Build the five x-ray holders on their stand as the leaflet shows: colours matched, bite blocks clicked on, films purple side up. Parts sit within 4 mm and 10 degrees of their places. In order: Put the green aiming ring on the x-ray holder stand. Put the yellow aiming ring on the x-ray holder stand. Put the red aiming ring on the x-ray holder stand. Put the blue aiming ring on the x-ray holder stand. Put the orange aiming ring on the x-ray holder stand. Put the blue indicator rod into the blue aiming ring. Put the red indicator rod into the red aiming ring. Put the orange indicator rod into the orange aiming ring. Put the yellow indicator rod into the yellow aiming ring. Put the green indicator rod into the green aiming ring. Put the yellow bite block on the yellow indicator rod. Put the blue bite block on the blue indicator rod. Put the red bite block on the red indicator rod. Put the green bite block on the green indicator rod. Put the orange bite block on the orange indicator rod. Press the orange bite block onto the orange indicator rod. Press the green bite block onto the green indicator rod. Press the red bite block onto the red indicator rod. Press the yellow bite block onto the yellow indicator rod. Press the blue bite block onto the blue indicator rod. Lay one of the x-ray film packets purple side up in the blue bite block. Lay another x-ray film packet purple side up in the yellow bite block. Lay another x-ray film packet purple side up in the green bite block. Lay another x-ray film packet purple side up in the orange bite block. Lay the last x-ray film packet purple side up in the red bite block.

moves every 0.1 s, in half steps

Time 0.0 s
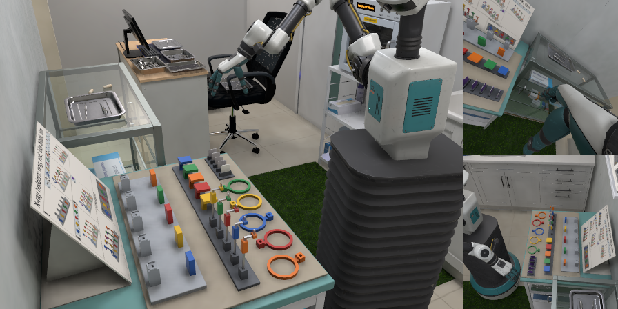C528 R498616583500600500401500488096t515488623i521606624m504606625r487607622l472604602e583531622

R497502505
Rm500498500
Ri498500500m500481499r500489501l500498501
Ri496500500m500456485r500458494l502476507
Ri495500500m502446462r502437467l506446496
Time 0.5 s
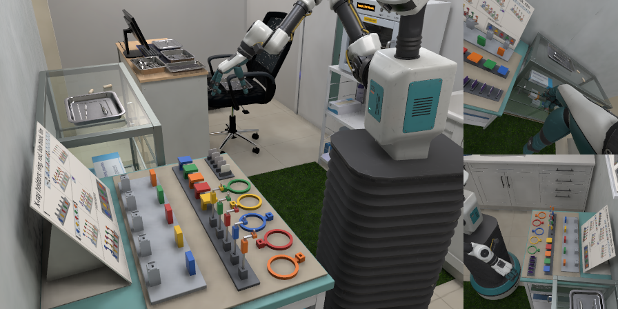C528 R498616584500600500401500488085t515488623i518605624m504571616r487575619l473588608e584531623

Rm502461457r503451448l507440468
Ri498500500m502484470r502479458l505463455
Rl501490466
Rm500499494
Rt500501500i500499500m500500496r500501495l500501494
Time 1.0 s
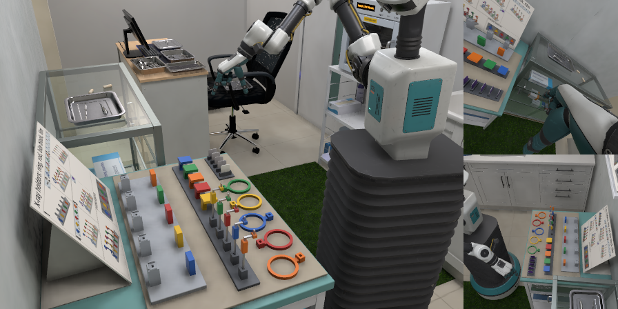C528 R498616584500600500401500488072t515488623i515605624m506544576r490539570l478538562e584531623

R496498502t500512501i500489501m500500497
R496496502t500515501i500487501
R496494502t500514501i500485501
Rt500513500i500486500
Rt500513500i500487500
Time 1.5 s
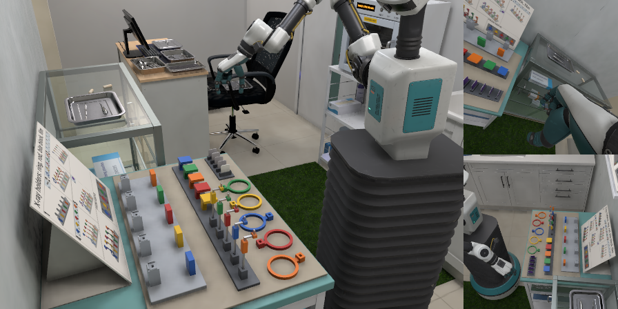C528 R498615583500600500401500488041t515508624i515583625m506544574r490540566l478539560e584530622

Rt500513500i500488500
Rt500511500i500488500
Rt500509500i500495500
Rt500503500i500495500
R495502504t500502500
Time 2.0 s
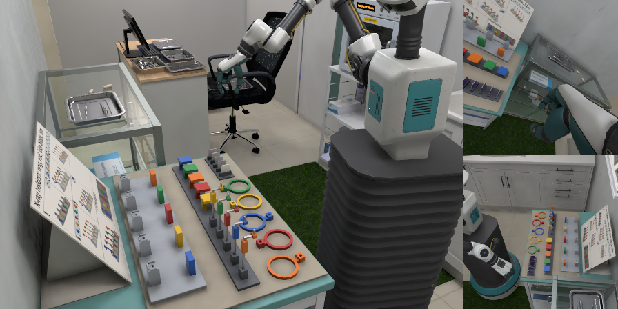C528 R498615583500600500401500488021t515522625i516571625m506544574r490540566l478539560e584530622

R494502506t500502499i500496499
Rt501515497i501486497m500500498r500500498l501501498
Rt500504499i500496499m500500499r500500499l501500500
Rt501511498i501490498m500500498r500500498l500501498
Rt499494502i499508502m500500501r500500501l500500501
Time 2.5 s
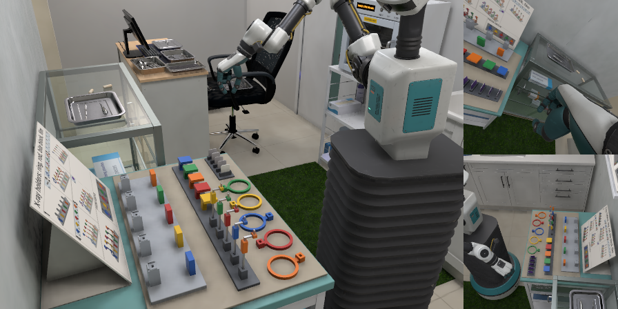C528 R498615584500600500401500488005t516532623i516560623m506544572r490540565l479539558e584530622

Rm500500502
R498494503m500500502e512476484
R498482503t500497500e515464484
R498466503e515448481
R498454503e514436478
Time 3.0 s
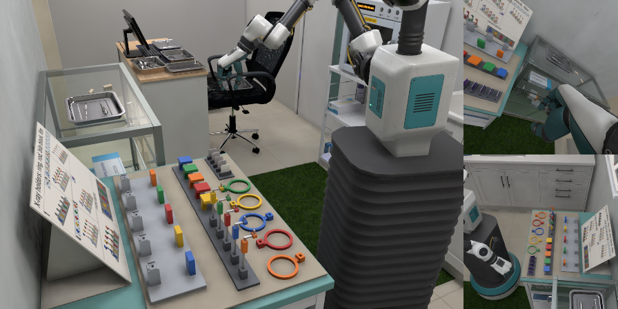C528 R498610584500600500401500488017t515525624i515569626m506544574r490540566l479539560e584527621

R498444503e517426473
R495440504500500500500e518424469
R493448503e515428472
R493454503e512432477
R495458504e512436481
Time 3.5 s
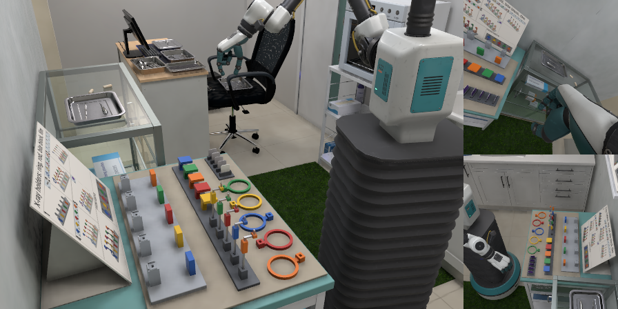C528 R498597584499600501401500488017t515524624i515569626m506544574r490540566l479539560e585512618

R495456504e513436480
R495454504e515436481
R496456502e513436482
R496456502e513438487
R495456504e513438487
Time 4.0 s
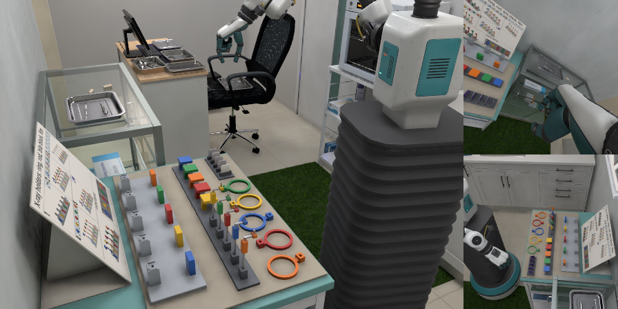C528 R498586584499600500401499488017t515524624i515569626m506544574r490540566l479539560e585501617

R494456506e513438487
R495456504e513438487
R495458504e512440489
R495460504e513442491
R495468504e509448496
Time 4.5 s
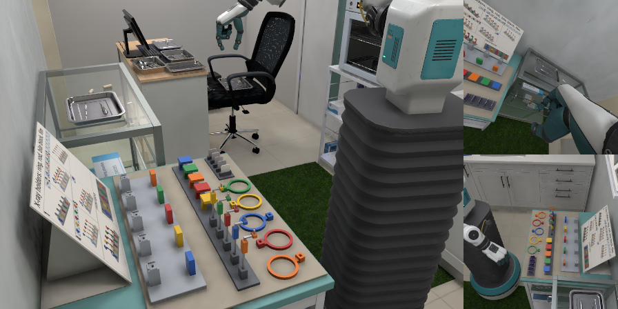C528 R498575584499600501401499488017t515524624i515569626m506544574r490540566l479539560e585489617

R495478504e509460496
hold
hold
hold
hold
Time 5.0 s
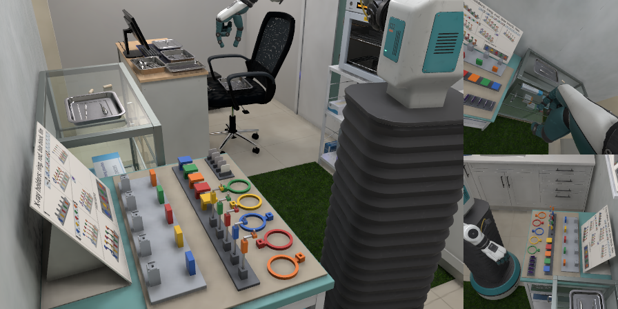C528 R498574584499600500401499488017t515524624i515569626m506544574r490540566l479539560e584486618

hold
hold
B500500504
B501500512
B502500524
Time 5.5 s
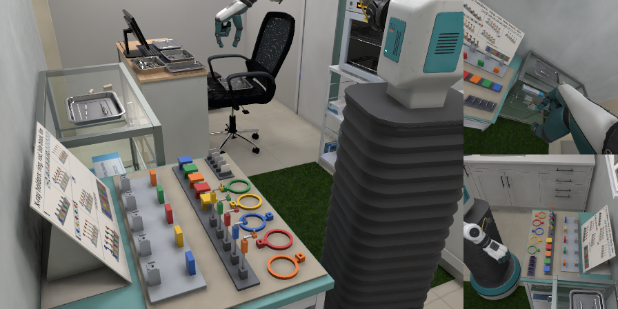C528 R497573581499600500401499486017t515524624i515569626m506544574r490540566l479539560e583486618

B503500536
B504501547
B505501556
B506501564
B507501571
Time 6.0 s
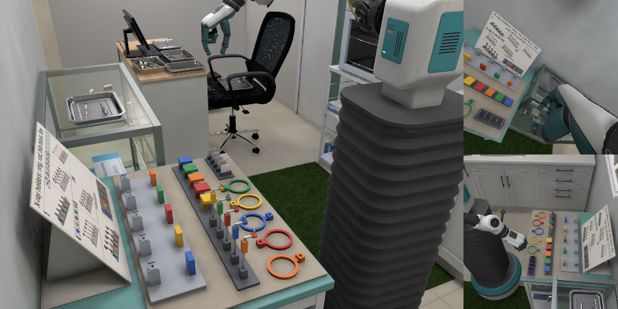C528 R488573558499600500405499469017t515524624i515569626m506544574r490540566l479539560e566486608

B507501577
B507501580
B507501582
B507501582
B507501580
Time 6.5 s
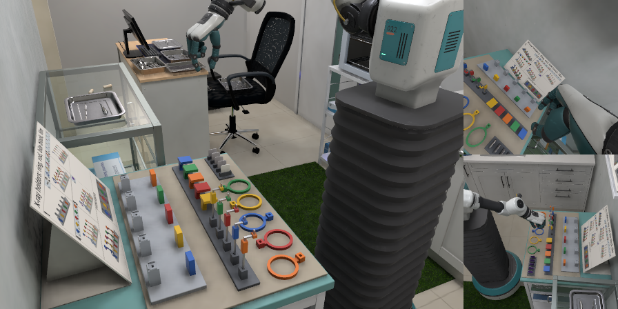C528 R482573516499600500418499443017t515524624i515569626m506544574r490540566l479539560e543486586

B507501576
B506499572
B505498566
B504499556
B504500545
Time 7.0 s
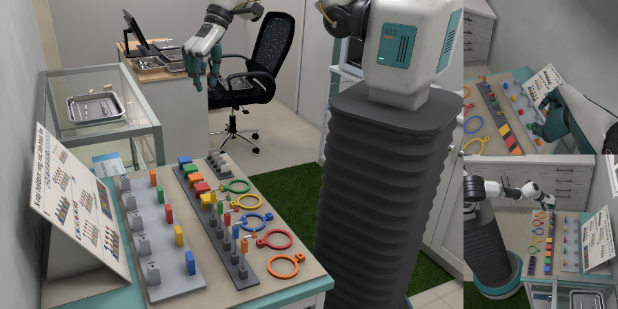C528 R486573477500600500435500424017t515524624i515569626m506544574r490540566l479539560e528488570

B503501533
B502502522
R493506500 B502502510
hold
hold
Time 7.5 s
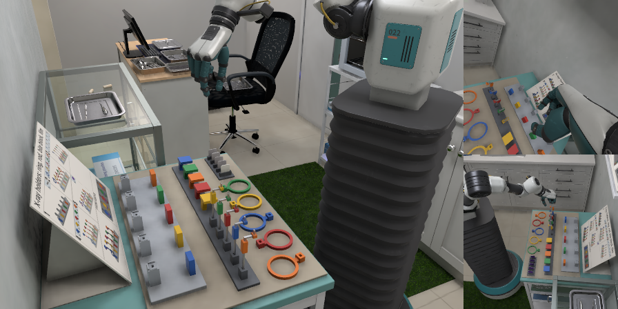C528 R490573468499600501440500420017t515524624i515569626m506544574r490540566l479539560e526487561

hold
hold
R498500511
hold
hold
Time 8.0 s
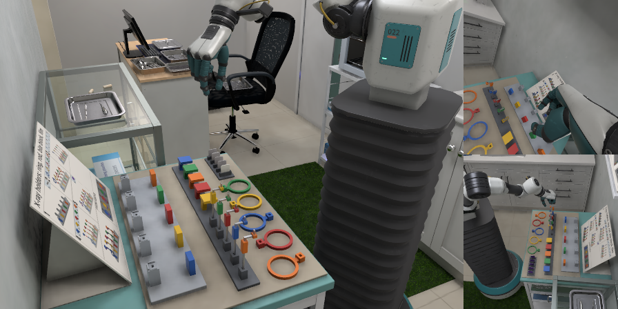C528 R490573469499600500440500420017t515524624i515569626m506544574r490540566l479539560e525488562

R498502506
hold
R497502512499498502500
R491502518501494503500
R487502520500492504500
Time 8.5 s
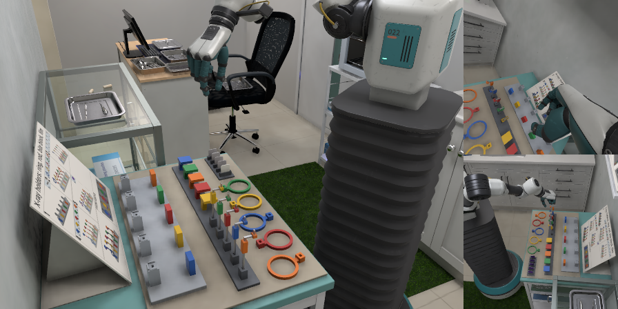C528 R489574470499600500441499419017t515524624i515569626m506544574r490540566l479539560e525489564

R482502522500490504500
R480504525500488507500
R476504530501488510500
R477506533501486510500
R473508535501484510500
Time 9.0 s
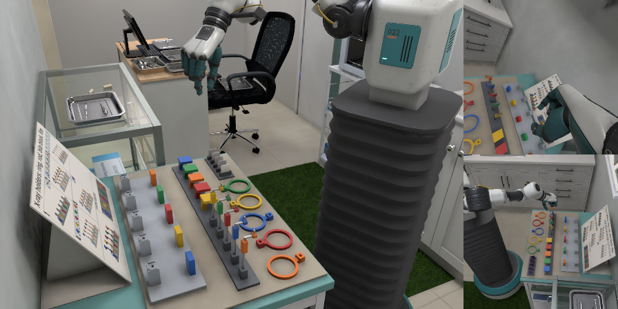C528 R484575474492600500451496413017t515524624i515569626m506544574r490540566l479539560e520496572

R471510538501482513500
R470512540500480514500
R470516540500478514500
R470520540501478517500
R472522541503478518500
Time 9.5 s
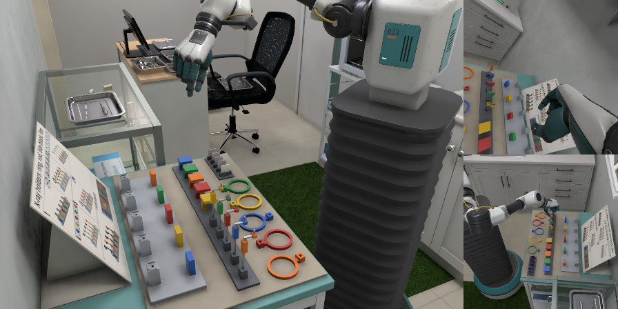C528 R478578480481598499467492406017t515524624i515569626m506544574r490540566l479539560e514514585

R474524541503478518500
R474528541502478520500
R476532542502478520500
R480536539504478519500
R484538537506478520500
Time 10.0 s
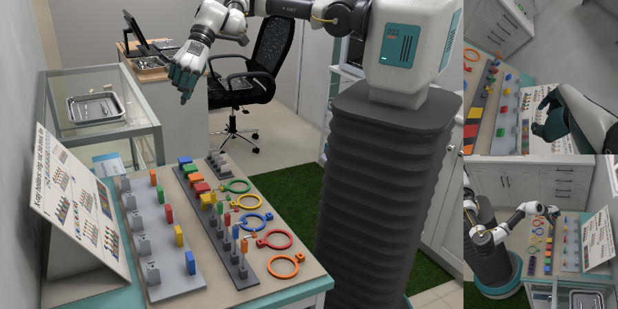C528 R471586486466594495489491401017t515524624i515569626m506544574r490540566l479539560e511542594

R497564531507480511500
R504542512504474517500
R506530513502470520500
R503522514502472523500
R504536524498478518500
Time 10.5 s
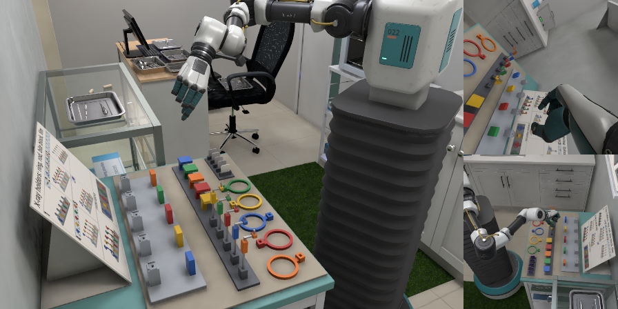C528 R470596485453588490512495401017t515524624i515569626m506544574r490540566l479539560e511549594

R506536525498480518500
R507534523497482517500
R507528526501484517500e507516504
R503526528499488516500e511554502
R498524525499492516500e525616490
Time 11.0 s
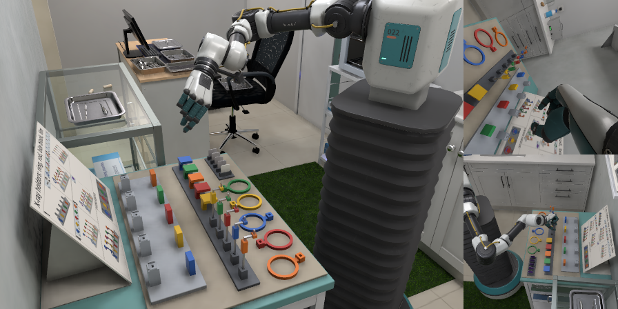C528 R470604484443580482526496403017t515524624i515569626m506544574r490540566l479539560e513563596

R499522521499492513500e528620482
R506522516500490512500
R509518513501490510500
R509512513500492507500
R507510511500496504500
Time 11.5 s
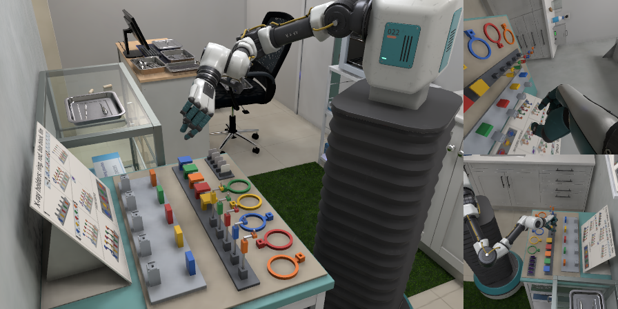C528 R471608483438575478533499406017t515524624i515569626m506544574r490540566l479539560e517578594

R503506514498498503500
R502504515
hold
R500500519500500500500
hold
hold
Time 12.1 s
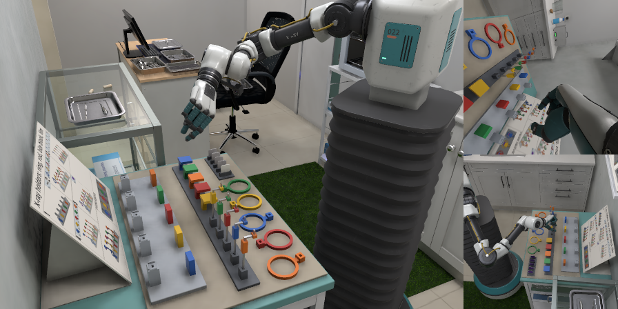C528 R471608482438575477534499406017t515524624i515569626m506544574r490540566l479539560e518581593

hold
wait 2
R502500523
R504500524
hold
hold
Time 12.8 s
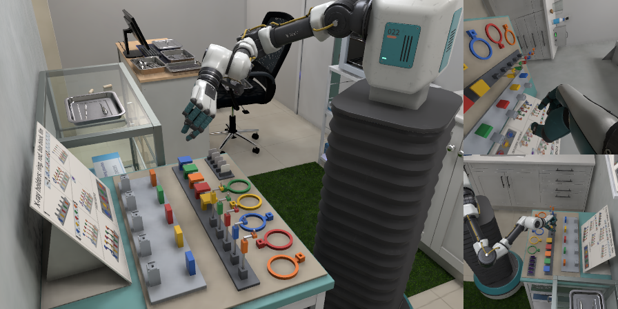C528 R472608482438575477534499406017t515524624i515569626m506544574r490540566l479539560e518578595

hold
R493516519
R486534522
R491562530498500499500
R504582538
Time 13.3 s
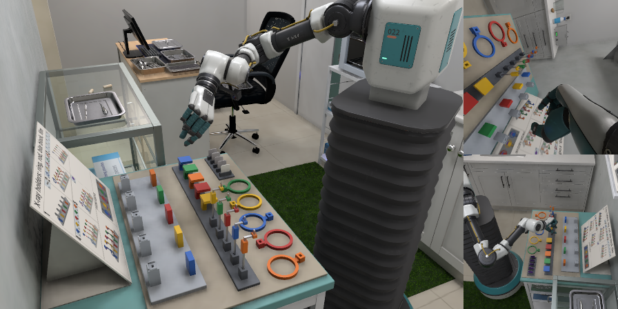C528 R470614483438575476535499406017t515524624i515569626m506544574r490540566l479539560e520584594

R526594549
R545594557497500501500
R558588562
R564584564
R568578562
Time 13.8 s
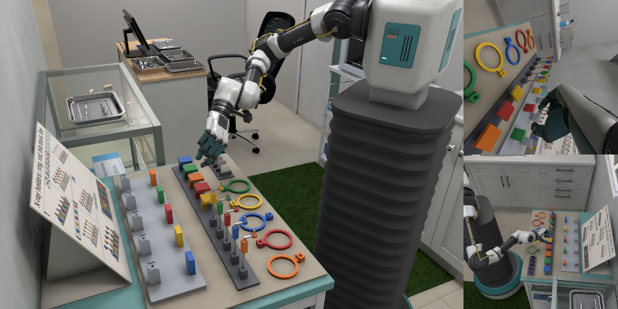C528 R480637494438574475535498406017t515524624i515569626m506544574r490540566l479539560e531587603

R569576560
R568570557
R564564552
R549548543
R532532532498498499500
